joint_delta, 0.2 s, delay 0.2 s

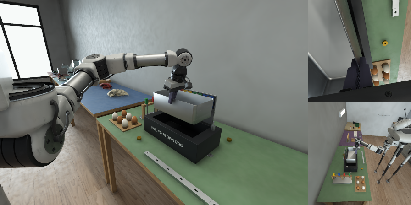R joints -51 107 86 89 87 103 53, 789 107 1037, 3 30 -95, -100 2 -3, 3. Torso joints 627. Base. Camera 271 -361 1275, 62 71 -33, 76 -65 -1

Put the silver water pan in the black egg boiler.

R493477521522527468487497 B500500500
